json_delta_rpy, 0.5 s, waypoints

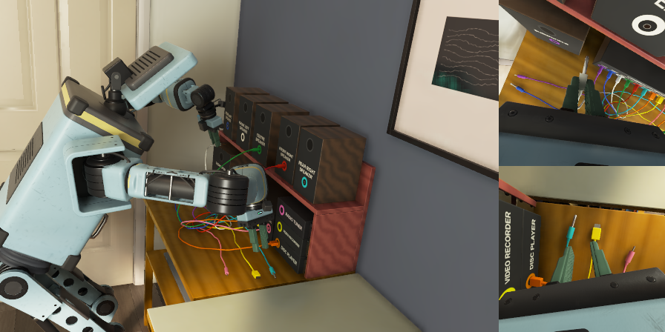R 523 -296 843, 12 -35 -93, -95 -32 -1, 28. L 558 241 1011, 36 9 -93, 24 -97 0, 11. Base. Camera -69 -1401 1537, 41 85 -33, 91 -40 9

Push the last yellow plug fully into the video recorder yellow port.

{"right": {"position": {"x": -20.1, "y": -23.6, "z": -13.8}, "rotation": {"roll": 0.1, "pitch": 0.2, "yaw": -18.0}}, "left": {"position": {"x": 35.6, "y": -31.6, "z": 36.2}, "rotation": {"roll": 0.0, "pitch": 0.1, "yaw": -13.9}, "grip": 0.00}, "base": {"forward": 0.2, "left": 0.0, "turn_left": 0.0}}
